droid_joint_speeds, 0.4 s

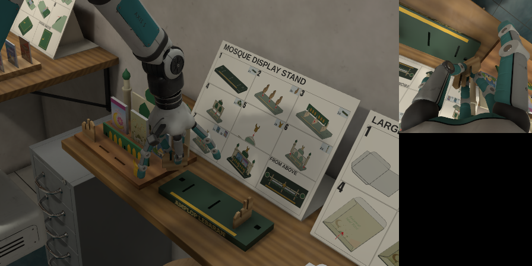R joints -3 26 117 -7 30 -54, 557 15 98, 12 -6 -99, 46 89 1, 3, tips 0 -9 146, 90 -29 145, 6 8 147, -6 7 147, -89 -29 145. Torso joints 702. Base. Camera -108 -725 811, 59 59 -54, 73 -69 4

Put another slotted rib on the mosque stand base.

[0.49, 0.16, -0.15, 0.39, -0.06, -1.79, 1.00, 0.000, 0.000, 0.000, 0.000, 0.000, 0.000, 0.000, 0.000, 0.000, 0.000, 0.000, 0.000, 0.000, 0.000, 0.000, 0.000, 0.000, 0.000, 0.000]
